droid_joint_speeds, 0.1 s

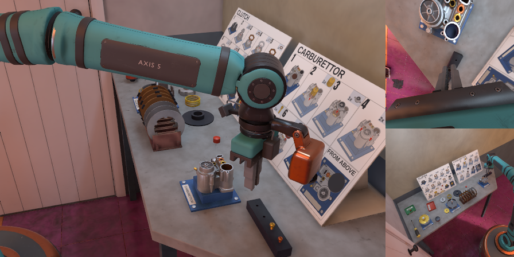R joints 19 16 84 0 79 30, 777 -252 99, 0 0 -100, 76 64 0, 8. Camera 527 -830 581, 18 85 -50, 98 -21 0

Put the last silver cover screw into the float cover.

[-0.15, -0.24, 0.23, 0.00, 0.02, 0.80, 1.00]
